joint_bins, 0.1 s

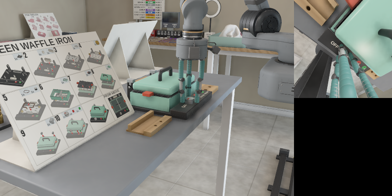R joints 24 -67 19 140 -6 24 -51, 380 102 49, 0 0 -100, 100 -3 0, 40. Torso joints 711. Base. Camera 43 1014 355, 46 -83 -31, -88 -48 0

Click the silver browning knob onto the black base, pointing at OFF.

128 128 128 128 128 128 128 95 128 128 128 128
